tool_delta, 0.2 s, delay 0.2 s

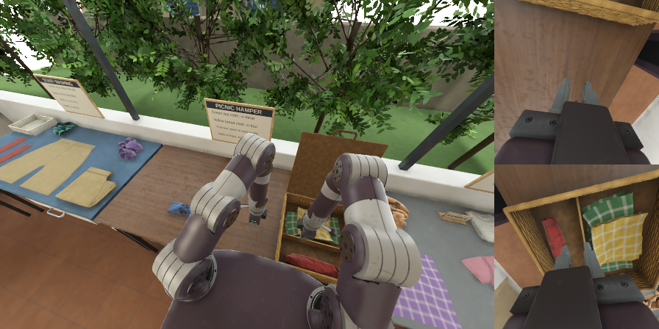R 261 795 274, 0 100 0, 28 0 96, 28. L 42 795 338, 0 100 0, -28 1 -96, 28. Base. Head 15 48. Camera 960, 0 74 67, 100 0 0

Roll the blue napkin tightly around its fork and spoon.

R501500500500500500500 L499500500500500500500 B504618498
